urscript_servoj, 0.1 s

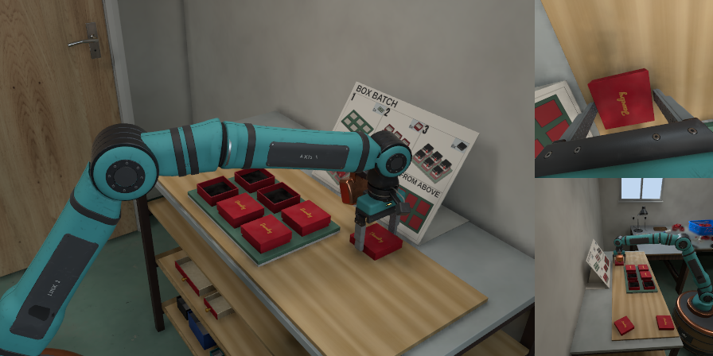R joints 5 29 72 0 79 -109, 935 -80 34, 0 0 -100, -97 -24 0, 98. Camera 348 -932 780, 30 81 -50, 94 -34 0
servoj([0.0912, 0.5046, 1.2494, -0.0013, 1.3845, -1.9013])
rq_move(29)

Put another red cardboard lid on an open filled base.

servoj([0.0909, 0.5046, 1.2485, -0.0010, 1.3866, -1.9010])
rq_move(57)
